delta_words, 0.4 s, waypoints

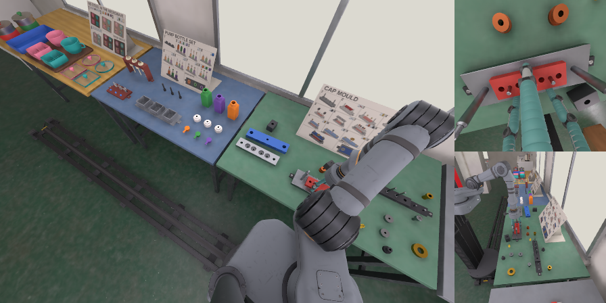R 454 852 275, 0 100 -1, 100 0 -3, 70. Base. Head 40 60. Camera 891, 0 87 50, 100 0 0

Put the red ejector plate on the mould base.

R up 1 tipaway 0 open 15 B500500500
